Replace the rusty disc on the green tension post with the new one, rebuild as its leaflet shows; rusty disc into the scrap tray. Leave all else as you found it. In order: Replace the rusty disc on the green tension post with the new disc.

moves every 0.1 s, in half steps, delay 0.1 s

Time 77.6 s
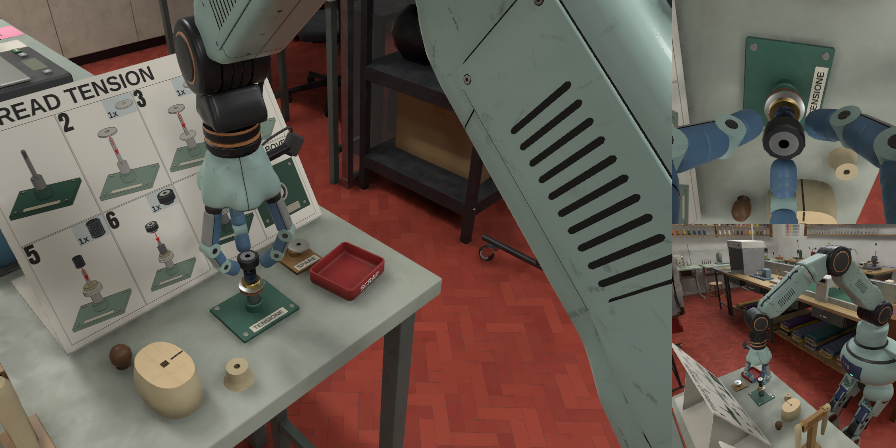C536 R477612384499600500534500406032t500476646i521512646m479512647e516505321

Rm499501500
Rt500499501
Ri501500500
hold
R500500500500508500500
R500500500500546500500
R500500500500586500500
R500500500500606500500
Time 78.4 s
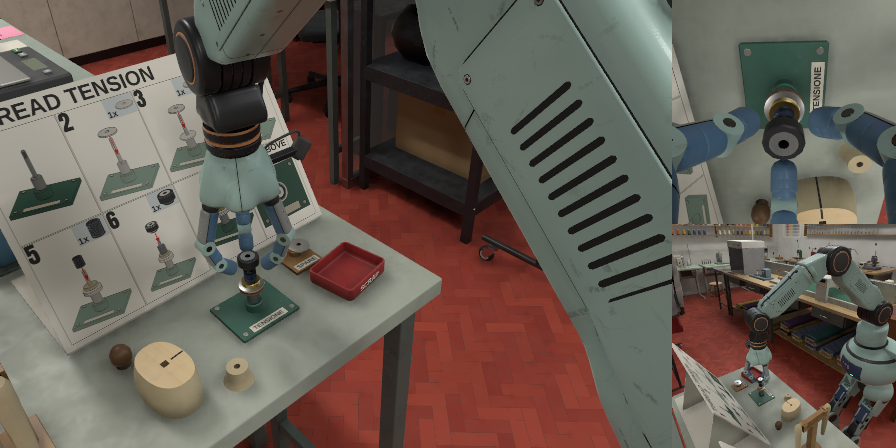C536 R477612384500600500511500401035t500475647i522512646m478513647e516505321

R500500500500610500500
R500500500500612500500
R500500500499610502500
R500500500499610502500
R500500500498612499500
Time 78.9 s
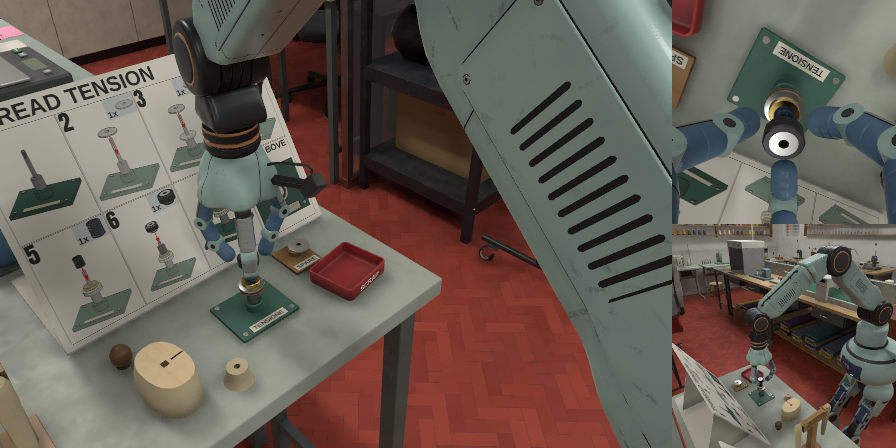C536 R477612384500600501420500441035t500475647i522512646m478513647e516505321

R500500500498608499500
R500500500500610500500
R500500500501610503500
R500500500499610502500
R500500500500608500500
